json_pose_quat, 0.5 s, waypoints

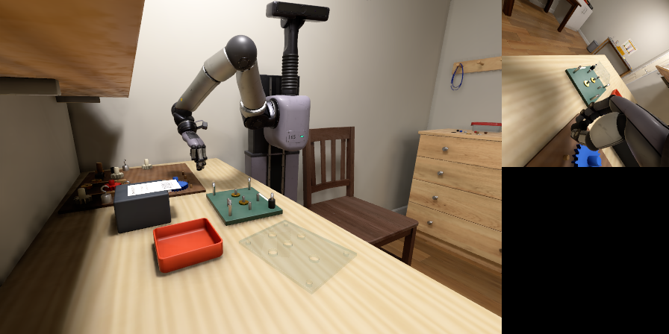R 167 -395 853, 0 0 -100, 96 28 0, 10, tips 13 27 104, 20 50 105, 5 51 105, -8 36 47. Base. Camera 945 -478 1043, -92 32 -25, 33 95 0
{"arm": {"position": [0.167, -0.395, 0.853], "rotation": [0.000, -0.600, -0.800, 0.002], "gripper": 0.010, "thumb": [0.013, 0.027, 0.104], "index": [0.020, 0.050, 0.105], "middle": [0.005, 0.051, 0.105], "ring": [-0.008, 0.036, 0.047]}, "base": [0.000, 0.000, 0.000]}

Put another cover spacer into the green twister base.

{"arm": {"position": [0.285, -0.283, 0.865], "rotation": [0.001, -0.321, -0.947, 0.002], "gripper": 0.000, "thumb": [0.014, 0.039, 0.101], "index": [0.019, 0.045, 0.103], "middle": [0.005, 0.046, 0.103]}}
